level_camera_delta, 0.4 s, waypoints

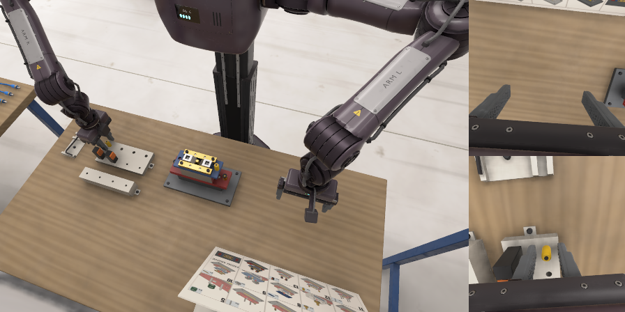R -484 820 528, 0 100 0, 31 0 95, 32. L 159 684 249, 0 100 0, -95 0 31, 110. Base. Camera 857, -2 87 49, 100 3 0

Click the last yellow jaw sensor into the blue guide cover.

R500500500500500500468 L500500500 B500500500
